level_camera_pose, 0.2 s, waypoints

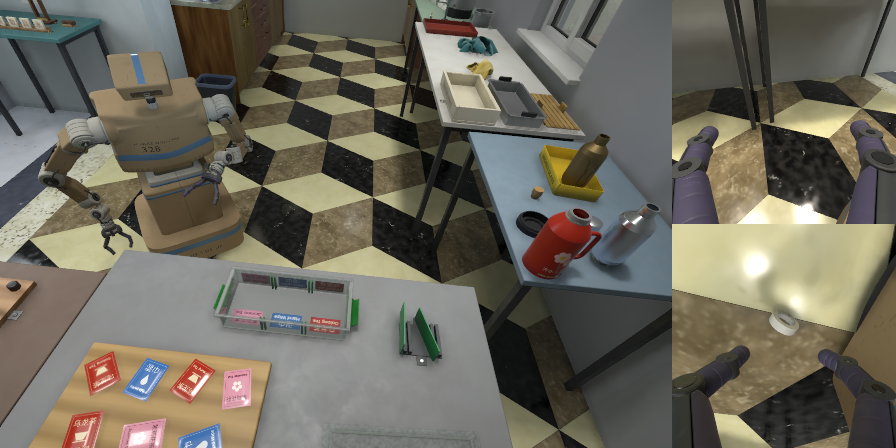R -1062 1443 1188, 17 96 -20, 79 -1 61, 68, tips 0 -42 146, 0 42 146. L -543 1018 1147, -28 29 -91, -96 -3 28, 126, tips 0 74 146, 0 -74 146. Base. Camera 1552, 4 71 71, 100 -6 0
R234861547517596480579499561068t500500500i500500500 L364755537472529409404497528126t500500500i500500500 B500500500

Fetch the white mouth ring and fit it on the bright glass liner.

R235865549507597475596499526068
